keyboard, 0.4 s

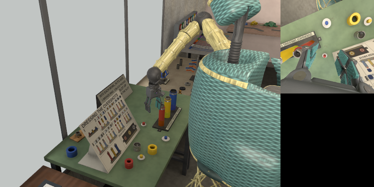R 83 864 1423, 0 100 1, -87 1 -48, 63. Base. Camera 1064, 0 47 88, 100 0 0

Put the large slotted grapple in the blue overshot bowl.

> a41 f47 s67 q9
